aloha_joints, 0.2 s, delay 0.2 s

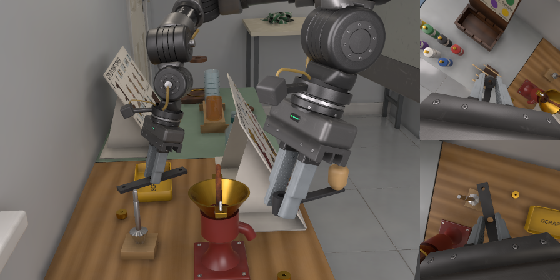R joints 86 28 -105 96 -62 -19 -41, 585 -182 144, 29 8 -95, 28 -96 1, 24. L joints 124 40 -124 133 -68 -9 9, 478 296 317, 35 7 -94, 19 -98 0, 23. Torso joints 776. Base. Camera 683 793 618, -21 -90 -38, -97 24 -3
[2.164, 0.706, -2.166, 2.328, -1.190, -0.159, 0.153, 0.21, 1.499, 0.485, -1.837, 1.672, -1.086, -0.333, -0.713, 0.22, 0.776, 0.000, 0.000, 0.000]

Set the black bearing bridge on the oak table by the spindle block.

[2.165, 0.707, -2.165, 2.329, -1.191, -0.157, 0.153, 0.00, 1.318, 0.454, -1.902, 1.461, -0.881, -0.453, -0.701, 0.00, 0.776, 0.000, 0.000, 0.000]
